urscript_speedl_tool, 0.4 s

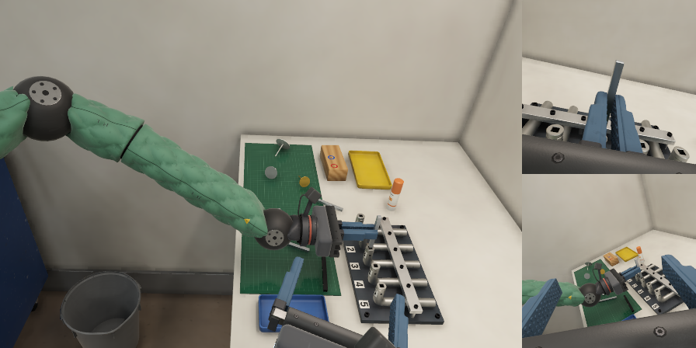R 117 393 314, 30 7 95, 94 13 -31, 110. L 265 629 655, 100 0 1, 1 0 -100, 7. Camera 750, 3 60 80, 100 -5 0

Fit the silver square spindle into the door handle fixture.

speedl(in_tool([0.000, 0.000, 0.000, 0.00, 0.00, 0.00]), a=5) # right
rq_move(0) # right
speedl(in_tool([-0.015, 0.000, 0.000, 0.00, 0.00, 0.00]), a=5) # left
rq_move(255) # left
